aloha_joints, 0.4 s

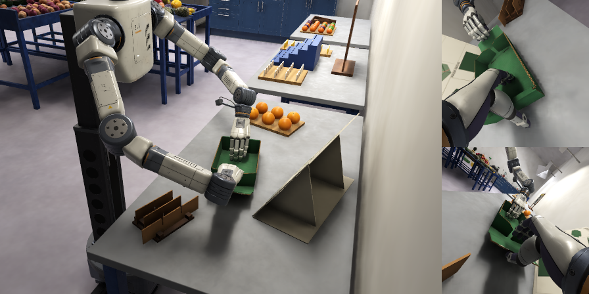R joints 37 42 -39 50 120 -88 -107, 523 -298 911, -1 47 -88, -2 88 47, 40, tips 15 19 124, 21 74 125, 4 74 125, -13 75 122, -28 77 109. L joints 50 25 -76 82 76 -53 -40, 499 9 869, 0 5 -100, -6 100 5, 96, tips 15 12 123, 21 -105 124, 5 -105 124, -13 -107 122, -28 -104 102. Torso joints 829. Base. Camera 700 -1263 1624, -17 85 -50, 97 22 4
[0.870, 0.441, -1.319, 1.434, 1.333, -0.924, -0.700, 1.00, 0.015, 0.012, 0.123, 0.021, -0.105, 0.124, 0.005, -0.105, 0.124, -0.013, -0.107, 0.122, -0.028, -0.104, 0.102, 0.650, 0.732, -0.675, 0.878, 2.095, -1.543, -1.860, 0.42, 0.015, 0.019, 0.124, 0.021, 0.074, 0.125, 0.004, 0.074, 0.125, -0.013, 0.075, 0.122, -0.028, 0.077, 0.109, 0.829, 0.000, 0.000, 0.000]

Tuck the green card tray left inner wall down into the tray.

[0.873, 0.429, -1.330, 1.414, 1.325, -0.937, -0.695, 1.00, 0.015, 0.012, 0.123, 0.021, -0.105, 0.124, 0.004, -0.109, 0.126, -0.013, -0.107, 0.122, -0.028, -0.105, 0.102, 0.647, 0.744, -0.669, 0.925, 2.097, -1.532, -1.823, 0.42, 0.015, 0.019, 0.124, 0.021, 0.074, 0.125, 0.004, 0.074, 0.125, -0.013, 0.075, 0.122, -0.028, 0.077, 0.109, 0.828, 0.000, 0.000, -0.001]
